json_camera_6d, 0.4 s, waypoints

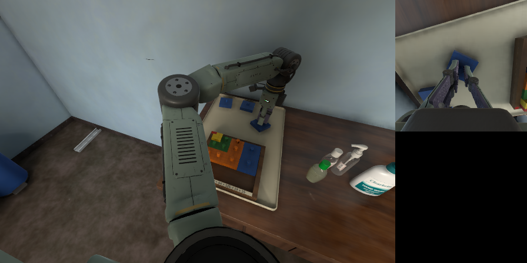R 267 -49 702, 0 69 73, -59 58 -55, 11. Base. Camera 517, 0 -69 -73
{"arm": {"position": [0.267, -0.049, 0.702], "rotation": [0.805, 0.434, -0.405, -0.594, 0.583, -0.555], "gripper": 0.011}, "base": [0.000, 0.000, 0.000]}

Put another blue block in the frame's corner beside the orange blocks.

{"arm": {"position": [0.227, -0.051, 0.643], "rotation": [0.869, 0.362, -0.337, -0.495, 0.629, -0.600], "gripper": 0.007}, "base": [0.000, 0.000, 0.000]}
